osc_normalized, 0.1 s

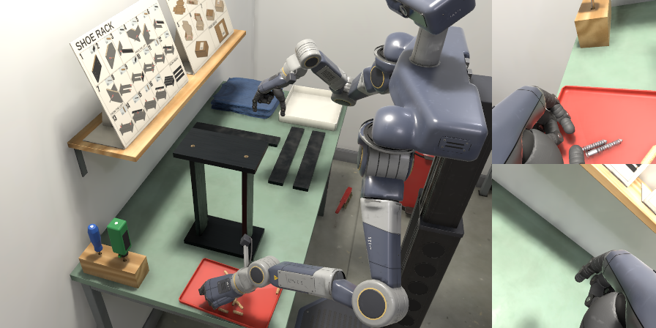R 446 -207 343, -1 1 -100, 100 0 -1, 55, tips 15 -1 124, 15 94 125, 6 44 74, -10 41 66, -21 39 60. L 449 312 29, 18 -33 -93, -88 -48 0, 6, tips 18 -32 106, 18 -62 108, 7 -43 74, -10 -40 66, -21 -39 59. Base. Camera 153 1005 1093, 23 -75 -62, -96 -30 0

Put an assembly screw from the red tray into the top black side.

[0.000, 0.000, 0.000, 0.000, 0.000, 0.000, -0.15, 0.000, 0.000, 0.000, 0.000, 0.000, 0.000, 0.000, 0.000, 0.000, 0.000, 0.000, 0.000, 0.000, 0.000, 0.000, 0.000, 0.000, -0.029, 0.002, -0.006, -0.013, 0.87, 0.000, 0.000, 0.000, 0.000, 0.000, 0.000, 0.000, 0.000, 0.000, 0.000, 0.000, 0.000, 0.000, 0.000, 0.000, 0.000, 0.000, 0.000]
